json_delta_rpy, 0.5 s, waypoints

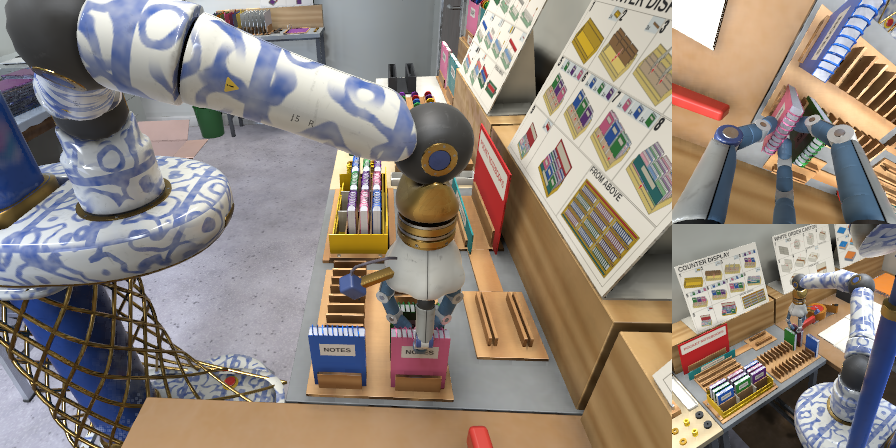R 555 -257 100, 0 1 -100, 2 100 1, 21, tips 0 -17 148, 16 10 147, -16 10 147. Base. Camera 498 -624 507, -9 83 -55, 100 6 -6

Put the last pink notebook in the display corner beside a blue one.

{"arm": {"position": {"x": 0.1, "y": -0.1, "z": 13.1}, "grip": 0.03, "thumb": {"thumb_x": 0.0, "thumb_y": 19.3, "thumb_z": -8.8}, "index": {"index_x": -5.6, "index_y": -11.1, "index_z": -3.3}, "middle": {"middle_x": 5.7, "middle_y": -10.2, "middle_z": -3.3}}}
